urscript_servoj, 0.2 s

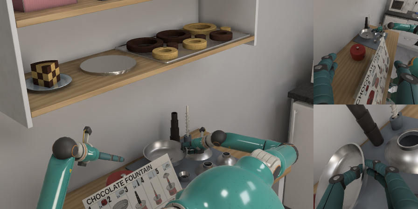R joints 19 71 -10 105 -135 41 -20, 575 -437 953, 85 5 -53, -29 -80 -53, 0, tips 0 -9 145, 12 4 145, -12 8 146. L joints 57 71 8 120 -67 83 -90, 386 181 1253, 35 -75 -56, -91 -42 0, 126, tips 0 75 145, 12 -74 147, -12 -74 147. Torso joints 477. Base. Camera -709 924 2002, 67 -62 -40, -69 -72 -4
servoj([0.3346, 1.2413, -0.1787, 1.8362, -2.3580, 0.7088, -0.3434]) # right
rq_move(255) # right
set_thumb([0.000, -0.009, 0.145]) # right
set_index([0.012, 0.004, 0.145]) # right
set_middle([-0.012, 0.008, 0.146]) # right
servoj([0.9873, 1.2394, 0.1405, 2.0953, -1.1654, 1.4460, -1.5730]) # left
rq_move(0) # left
set_thumb([0.000, 0.075, 0.145]) # left
set_index([0.012, -0.074, 0.147]) # left
set_middle([-0.012, -0.074, 0.147]) # left
set_torso([0.477])
set_base([0.000, 0.000, 0.0000])

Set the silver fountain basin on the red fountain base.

servoj([0.3427, 1.2439, -0.1761, 1.8549, -2.3515, 0.7224, -0.3351]) # right
rq_move(254) # right
set_thumb([0.000, 0.022, 0.123]) # right
set_index([0.012, -0.016, 0.133]) # right
set_middle([-0.012, -0.019, 0.131]) # right
servoj([0.9845, 1.2391, 0.1421, 2.0952, -1.1652, 1.4463, -1.5743]) # left
